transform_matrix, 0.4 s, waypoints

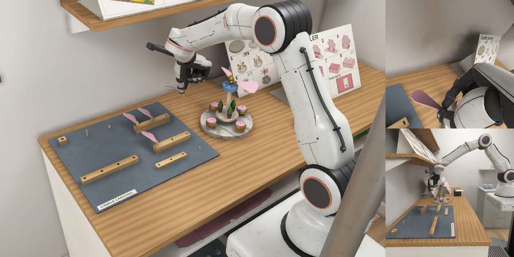R 767 -107 167, 10 1 -100, 50 -86 4, 0, tips 30 56 175, 30 80 175, 9 62 106, -14 57 93, -31 55 85. Base. Camera -215 617 898, 63 -49 -60, -59 -80 4
matrix: 0.859 0.502 0.098 0.767 0.503 -0.864 0.013 -0.107 0.091 0.038 -0.995 0.167; gripper: 0.000; thumb: 0.030 0.056 0.175; index: 0.030 0.080 0.175; middle: 0.009 0.062 0.106; ring: -0.014 0.057 0.093; little: -0.031 0.055 0.085
base: 0.000 0.000 0.000

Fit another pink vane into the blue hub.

matrix: 0.618 0.781 0.089 0.736 0.780 -0.623 0.060 -0.145 0.102 0.032 -0.994 0.200; thumb: 0.031 0.062 0.173; index: 0.031 0.075 0.174; little: -0.030 0.055 0.085
